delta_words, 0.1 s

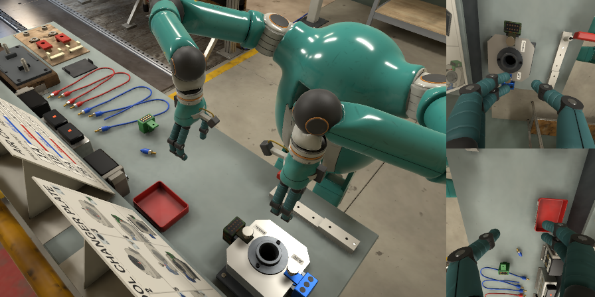R -57 609 609, 0 100 0, -60 0 -80, 69, tips 0 -44 146, 12 43 147, -12 43 147. L 157 554 392, 1 100 -1, 61 0 79, 35, tips 0 27 145, 12 -25 147, -12 -25 147. Base. Camera 803, 3 72 70, 100 -4 0

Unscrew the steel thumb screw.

R left 5 down 7 away 3 cw 4 open 1t500500500i500500500m500500500 L left 23 down 7 away 5 cw 9 open 1t500500500i500500500m500500500
